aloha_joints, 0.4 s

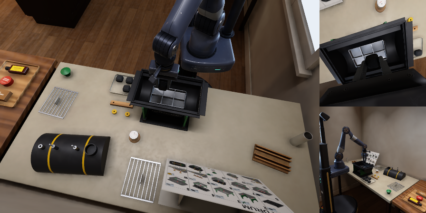R joints 34 23 103 0 54 -24, 365 -206 980, 0 0 -100, -17 -99 0, 37. Torso joints 521. Base. Camera 818 -218 1630, -47 0 -88, -3 100 1
[0.592, 0.396, 1.797, -0.007, 0.950, -0.417, 0.34, 0.521, 0.000, 0.000, 0.000]

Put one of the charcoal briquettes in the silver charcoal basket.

[0.379, 0.447, 1.882, 0.002, 0.814, -0.209, 0.00, 0.521, 0.000, 0.000, 0.000]
